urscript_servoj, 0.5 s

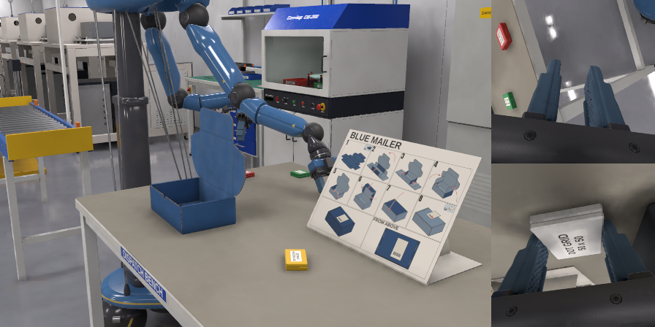R joints 68 33 44 -21 -46 37, 269 -837 818, -4 -59 -81, 100 -7 0, 57. L joints -31 9 88 47 -103 0, 329 -118 887, -48 -54 -69, 43 55 -72, 27. Torso joints 726. Base. Camera -804 -2126 1342, 48 84 -24, 86 -50 -1
servoj([1.1858, 0.5745, 0.7713, -0.3708, -0.8036, 0.6434]) # right
rq_move(100) # right
servoj([-0.5415, 0.1626, 1.5372, 0.8118, -1.7944, 0.0072]) # left
rq_move(181) # left
set_torso([0.726])
set_base([0.000, 0.000, 0.0000])

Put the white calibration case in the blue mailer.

servoj([1.1833, 0.4271, 1.1602, -0.3270, -1.0694, 0.5517]) # right
rq_move(125) # right
servoj([-0.5407, 0.1615, 1.5382, 0.8119, -1.7939, 0.0061]) # left
set_base([0.000, 0.000, 0.0001])
